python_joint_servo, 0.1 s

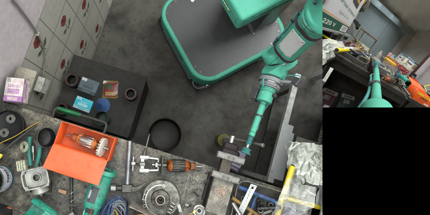R joints -77 25 50 101 69 -105 -15, 372 545 89, 76 65 0, 46 -54 71, 40. Torso joints 525. Camera 578 416 1007, -6 -11 -99, -88 47 0
arm.servo_j([-1.343, 0.443, 0.867, 1.757, 1.212, -1.827, -0.256])
arm.gripper.move(0.040)
torso.move(0.525)

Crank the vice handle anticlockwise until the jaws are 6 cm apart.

arm.servo_j([-1.366, 0.464, 0.861, 1.740, 1.233, -1.827, -0.258])
